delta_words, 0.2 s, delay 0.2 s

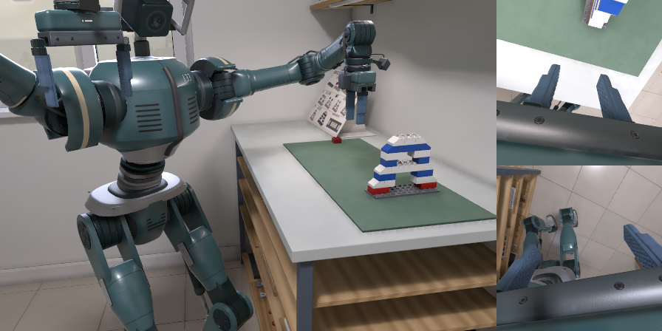R -250 72 614, 0 100 0, -69 0 -72, 110. L 275 203 1006, 0 100 1, 19 1 -98, 50. Base. Camera 1266, -1 31 95, 100 4 0

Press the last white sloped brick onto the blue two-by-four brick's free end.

done
